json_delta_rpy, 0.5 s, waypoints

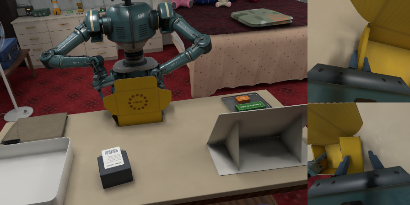R 429 -161 925, 37 20 -91, 4 -98 -19, 57. L 456 93 821, 51 -2 -86, -4 -100 0, 9. Base. Camera 1644 -45 1593, -86 8 -51, 13 99 -8

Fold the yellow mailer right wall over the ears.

{"right": {"position": {"x": 4.0, "y": 26.6, "z": -39.4}, "rotation": {"roll": 11.9, "pitch": -0.7, "yaw": 4.9}, "grip": 0.61}, "left": {"position": {"x": 1.6, "y": 1.4, "z": -11.2}, "rotation": {"roll": 0.0, "pitch": -1.5, "yaw": 0.8}, "grip": 0.00}, "base": {"forward": 0.0, "left": 0.1, "turn_left": 0.0}}
